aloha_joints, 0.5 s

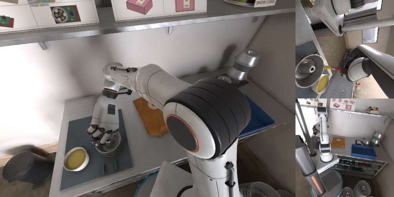R joints -63 23 95 -96 -123 32, 105 490 1118, -54 42 -73, -63 -78 2, 7, tips 20 53 176, 33 81 178, 8 81 179, -14 62 79, -31 60 72. Torso joints 583. Base. Head 26 50. Camera 10 192 1645, 58 28 -77, 44 -90 0
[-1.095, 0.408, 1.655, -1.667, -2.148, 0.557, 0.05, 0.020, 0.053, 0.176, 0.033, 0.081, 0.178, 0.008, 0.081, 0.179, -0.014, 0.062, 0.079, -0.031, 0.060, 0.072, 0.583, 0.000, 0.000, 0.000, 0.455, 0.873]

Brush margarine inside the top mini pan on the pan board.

[-1.023, 0.398, 1.704, -1.635, -2.192, 0.520, 0.00, 0.023, 0.073, 0.169, 0.031, 0.070, 0.174, 0.008, 0.070, 0.173, -0.014, 0.062, 0.079, -0.031, 0.060, 0.071, 0.583, 0.000, 0.000, 0.000, 0.455, 0.873]
